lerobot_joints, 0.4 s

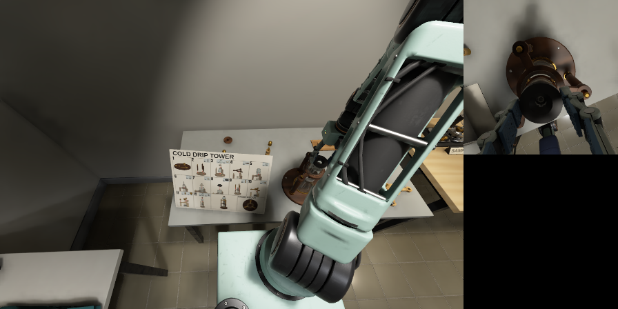R joints 30 29 -5 117 5 34 -28, 383 -244 970, 0 0 -100, -18 -98 0, 58. Torso joints 450. Base. Camera -8 133 1575, 58 -2 -82, -4 -100 0
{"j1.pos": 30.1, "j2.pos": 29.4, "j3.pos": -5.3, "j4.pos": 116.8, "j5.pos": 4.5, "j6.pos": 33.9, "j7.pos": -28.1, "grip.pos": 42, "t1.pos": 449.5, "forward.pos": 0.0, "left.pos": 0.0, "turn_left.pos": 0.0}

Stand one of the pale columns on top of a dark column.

{"j1.pos": 30.1, "j2.pos": 29.1, "j3.pos": -5.3, "j4.pos": 116.8, "j5.pos": 4.5, "j6.pos": 34.2, "j7.pos": -28.0, "grip.pos": 53, "t1.pos": 449.5, "forward.pos": 0.0, "left.pos": 0.1, "turn_left.pos": 0.0}
